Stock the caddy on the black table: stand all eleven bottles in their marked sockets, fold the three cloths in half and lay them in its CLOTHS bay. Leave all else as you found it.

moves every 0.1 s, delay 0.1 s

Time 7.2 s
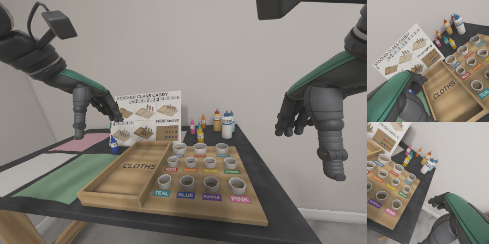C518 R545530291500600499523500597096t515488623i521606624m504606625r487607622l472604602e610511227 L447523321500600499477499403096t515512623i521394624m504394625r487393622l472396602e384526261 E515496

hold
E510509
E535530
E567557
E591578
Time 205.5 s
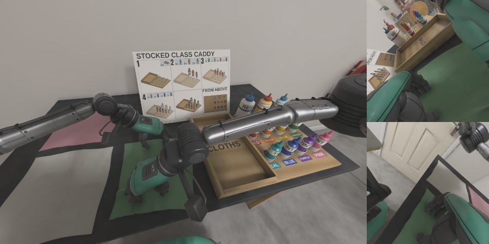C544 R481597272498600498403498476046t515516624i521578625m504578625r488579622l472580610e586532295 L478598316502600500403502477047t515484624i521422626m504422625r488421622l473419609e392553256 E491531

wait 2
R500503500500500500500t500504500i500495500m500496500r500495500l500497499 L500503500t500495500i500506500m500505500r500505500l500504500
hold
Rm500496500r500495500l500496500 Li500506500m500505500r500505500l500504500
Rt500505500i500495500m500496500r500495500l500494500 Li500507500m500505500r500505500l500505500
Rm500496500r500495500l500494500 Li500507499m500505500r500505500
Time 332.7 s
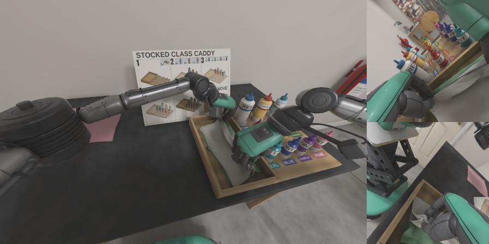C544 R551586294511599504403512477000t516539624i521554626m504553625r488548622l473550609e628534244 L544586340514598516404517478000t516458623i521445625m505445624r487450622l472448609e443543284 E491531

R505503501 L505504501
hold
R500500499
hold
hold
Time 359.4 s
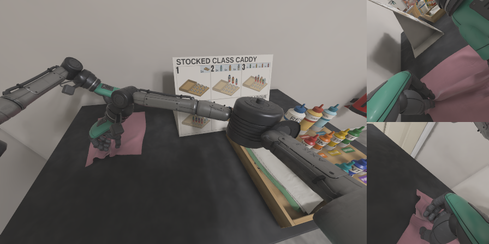C544 R436596311498600500403498478017t515531623i521563625m504563624r487560622l472562609e541548299 L431593356502600500402502479000t515461626i523448626m504449626r488453622l472451609e408544272 E491531

R503500500t501506499i499495499m500497500r500499500l500498500
R503499500r500498500l500498500
R503499501i500497500m500497500r500497500l500497500
Rt500498501i500498500m500498500r500497500l500497500
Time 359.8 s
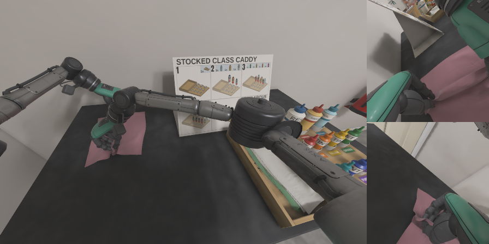C544 R437596311498600500402498478002t516540621i520556623m504559624r488557622l472559609e543548299 L431593356502600500402502479000t515461626i523448626m504449626r488453622l472451609e408544272 E491531

R502500500t499497502i500499501m500499501r500497500l500497500
Rt499496502i500500501
Rt499496502r500498500l500498500
Rm500499500r500497500l500497500
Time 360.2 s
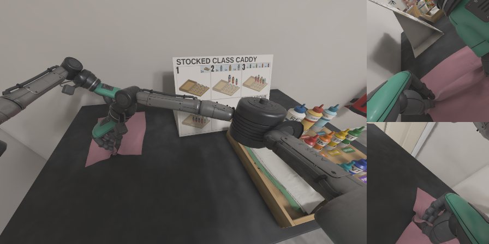C544 R438596311498600500402498478004t516537623i520555625m504557625r488554622l472556609e543548299 L431593356502600500402502479000t515461626i523448626m504449626r488453622l472451609e408544272 E491531

hold
Rt500498500
hold
Rt500502499i500497499m500498500
R500501499t501509497i500494498m500497499
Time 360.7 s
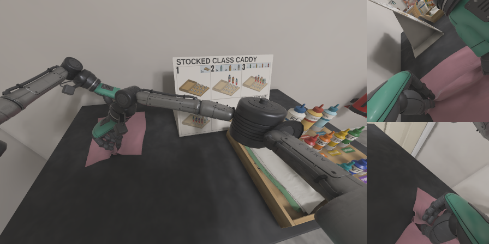C544 R438596311498600500402498478006t515535623i521556625m504556625r487551622l472553609e543548299 L431593356502600500402502479000t515461626i523448626m504449626r488453622l472451609e408544272 E491531

Rt501514496i500491498m500496499
R499500500i500493498
Rm500496499r500499499l500499500
Rt501512496i499492497m500496499r500498499l500498500
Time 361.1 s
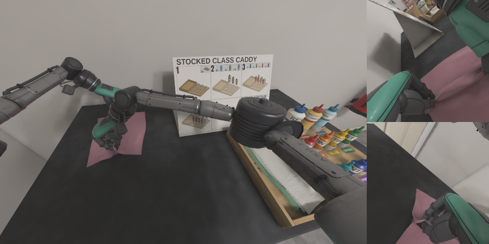C544 R438596311498600500402498478000t515539623i521553625m504554624r487551622l472553609e543548299 L431593356502600500402502479000t515461626i523448626m504449626r488453622l472451609e408544272 E491531

Rr500498500
Rm500496499r500498500
Rt501513496l501499500
Ri500491497
Rm500496498r500499500l500499500
R498501499500500498500t501513495i499490497m501495498r500498500l500499500
R496501498501500496500t501514495
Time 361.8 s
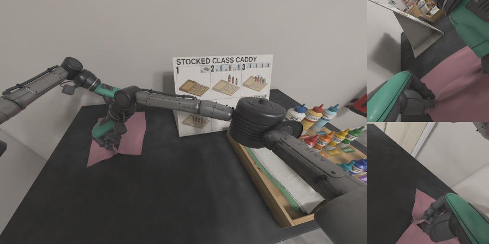C544 R438596311498600500402498478000t516539623i521553625m504553625r487549622l473550609e543548299 L431593356502600500402502479000t515461626i523448626m504449626r488453622l472451609e408544272 E491531

R494501498501500494500
R493500498502500493500i499491496m500495498
R492500498502500493500
R491501498502500493500
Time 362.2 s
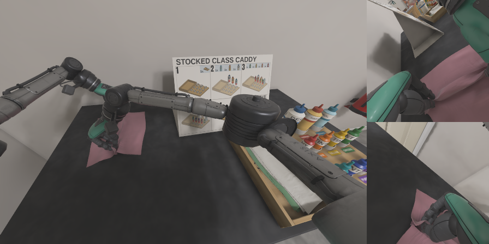C544 R436596311506600501403506478000t515538624i520552625m505552625r487547622l473549609e537545298 L431593356501600500402501479000t515461626i523448626m504449626r488453622l472451609e408544272 E491531

R492500499501500495500
R494500499
R496500499
hold
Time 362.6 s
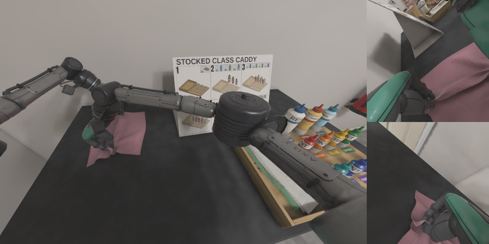C544 R433596310513599503403513478000t515538624i520552625m504551625r487547622l473549609e531543296 L431593356501600500402502479000t515461626i523448626m504449626r488453622l472451609e408544272 E491531

hold
hold
R501500500t502512495i500493497m500498498r500502500l499502500
R502500501t501502499i501503500m500506500r500507500l498510501
R503500501t500490501i501513501m500514500r499517500l499517501
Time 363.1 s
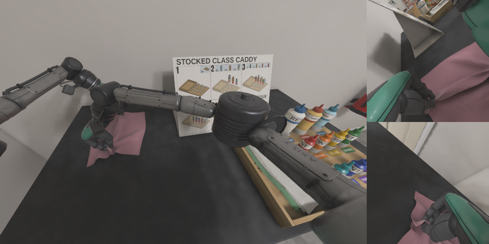C544 R433596310513599503403513478000t515538623i520553625m504552625r487548622l472551609e531543296 L431593356502600500402502479000t515461626i523448626m504449626r488453622l472451609e408544272 E491531

R505500501t500487502i500513501m500511500r499521501l500518500
R505500500t500487501i500516500m500511500r501513500l501510499
R504500500t500494500i500514500r501506500l501505499
R504500501500500499500i501513500
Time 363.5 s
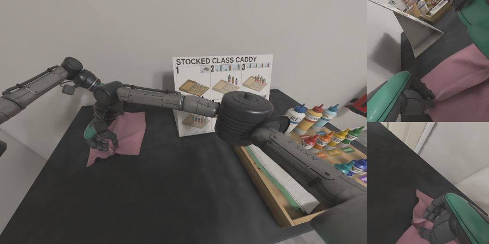C544 R435596311513599503403513478024t515526625i521564624m504566625r487568622l472569610e533543297 L431593356501600500402502479000t515461626i523448626m504449626r488453622l472451609e408544272 E491531

R503500501m500502501
R502500500i501507501
R502500500
Ri500503501
